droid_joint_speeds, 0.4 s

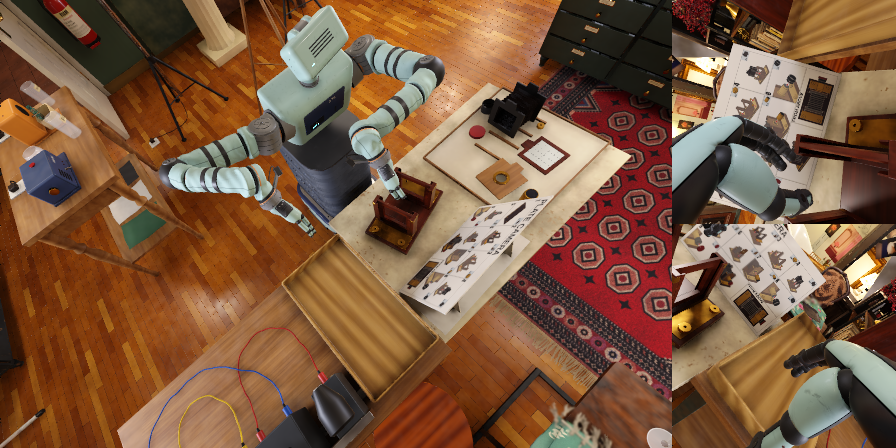R joints 111 120 -73 130 -103 75 -170, 458 -342 254, 0 0 -100, 98 17 0, 81, tips 13 -10 103, 18 89 104, 3 90 105. L joints 122 30 -74 91 102 -114 99, 569 -54 223, 9 30 -95, -95 31 1, 30, tips 13 -18 104, 20 -61 106, 5 -61 105. Torso joints 107. Base. Camera 912 -374 1037, -43 12 -89, 63 75 -20

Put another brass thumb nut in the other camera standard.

[0.00, 0.02, -0.01, 0.00, 0.02, -0.02, -0.02, 0.00, 0.000, 0.000, 0.000, 0.000, 0.000, 0.000, 0.000, 0.000, 0.000, 0.01, -0.02, 0.00, -0.01, 0.01, -0.01, 0.01, 0.62, 0.000, 0.000, 0.000, 0.000, 0.000, 0.000, 0.000, 0.000, 0.000, 0.000, 0.064, 0.272, -0.002]
